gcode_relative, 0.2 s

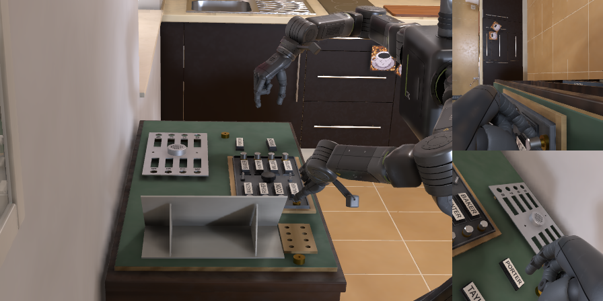R 407 -297 144, 1 0 -100, 90 43 1, 35, tips 15 12 125, 15 81 126, 6 44 74, -10 40 66, -21 39 59. L 361 128 46, 52 -41 -75, 61 79 -1, 4, tips 16 -32 124, 16 -58 126, 7 -45 63, -10 -42 56, -22 -42 51. Base. Camera 607 1761 804, -4 -93 -37, -100 3 3

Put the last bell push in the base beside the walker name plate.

T2 G91 G1 X0.4 Y0.4 Z-3.0 A0.0 B0.0 C0.0 S0.0
